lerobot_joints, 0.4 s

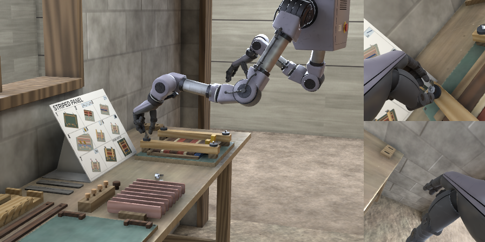R joints 6 20 122 17 -90 10, 479 -340 237, 0 0 -100, 100 0 0, 96, tips 15 -12 123, 26 105 124, 5 106 125, -16 106 122, -40 102 103. L joints 19 19 81 27 -64 -14, 582 386 108, 0 0 -100, -99 17 0, 24, tips 16 -28 124, 22 -68 125, 5 -66 125, -11 -40 65, -27 -37 58. Torso joints 582. Base. Camera -558 2257 597, 45 -87 -20, -89 -46 1
{"right_j1.pos": 6.0, "right_j2.pos": 19.9, "right_j3.pos": 122.2, "right_j4.pos": 17.0, "right_j5.pos": -89.7, "right_j6.pos": 10.5, "right_grip.pos": 100, "right_thumb_x.pos": 15.0, "right_thumb_y.pos": -12.1, "right_thumb_z.pos": 123.1, "right_index_x.pos": 25.9, "right_index_y.pos": 105.5, "right_index_z.pos": 124.4, "right_middle_x.pos": 5.0, "right_middle_y.pos": 106.3, "right_middle_z.pos": 125.3, "right_ring_x.pos": -16.1, "right_ring_y.pos": 106.2, "right_ring_z.pos": 121.7, "right_little_x.pos": -39.7, "right_little_y.pos": 102.0, "right_little_z.pos": 103.2, "left_j1.pos": 19.2, "left_j2.pos": 18.6, "left_j3.pos": 80.6, "left_j4.pos": 26.6, "left_j5.pos": -64.1, "left_j6.pos": -14.1, "left_grip.pos": 25, "left_thumb_x.pos": 16.4, "left_thumb_y.pos": -28.1, "left_thumb_z.pos": 124.1, "left_index_x.pos": 22.3, "left_index_y.pos": -67.7, "left_index_z.pos": 125.3, "left_middle_x.pos": 5.0, "left_middle_y.pos": -66.4, "left_middle_z.pos": 124.8, "left_ring_x.pos": -11.4, "left_ring_y.pos": -40.4, "left_ring_z.pos": 64.8, "left_little_x.pos": -27.0, "left_little_y.pos": -37.5, "left_little_z.pos": 58.1, "t1.pos": 582.2, "forward.pos": 0.0, "left.pos": 0.0, "turn_left.pos": 0.0}

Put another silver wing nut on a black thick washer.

{"right_j1.pos": 6.2, "right_j2.pos": 19.9, "right_j3.pos": 122.1, "right_j4.pos": 17.0, "right_j5.pos": -89.7, "right_j6.pos": 10.4, "right_grip.pos": 100, "right_thumb_x.pos": 15.0, "right_thumb_y.pos": -12.0, "right_thumb_z.pos": 123.1, "right_index_x.pos": 25.9, "right_index_y.pos": 105.4, "right_index_z.pos": 124.4, "right_middle_x.pos": 5.0, "right_middle_y.pos": 106.3, "right_middle_z.pos": 125.3, "right_ring_x.pos": -16.1, "right_ring_y.pos": 106.2, "right_ring_z.pos": 121.8, "right_little_x.pos": -39.7, "right_little_y.pos": 102.0, "right_little_z.pos": 103.2, "left_j1.pos": 9.5, "left_j2.pos": 27.5, "left_j3.pos": 93.3, "left_j4.pos": 23.8, "left_j5.pos": -65.4, "left_j6.pos": 6.5, "left_grip.pos": 32, "left_thumb_x.pos": 15.0, "left_thumb_y.pos": -23.7, "left_thumb_z.pos": 124.0, "left_index_x.pos": 22.9, "left_index_y.pos": -68.9, "left_index_z.pos": 125.6, "left_middle_x.pos": 5.0, "left_middle_y.pos": -69.3, "left_middle_z.pos": 125.7, "left_ring_x.pos": -11.4, "left_ring_y.pos": -39.7, "left_ring_z.pos": 66.2, "left_little_x.pos": -27.2, "left_little_y.pos": -37.2, "left_little_z.pos": 59.3, "t1.pos": 582.3, "forward.pos": 0.0, "left.pos": 0.0, "turn_left.pos": 0.0}
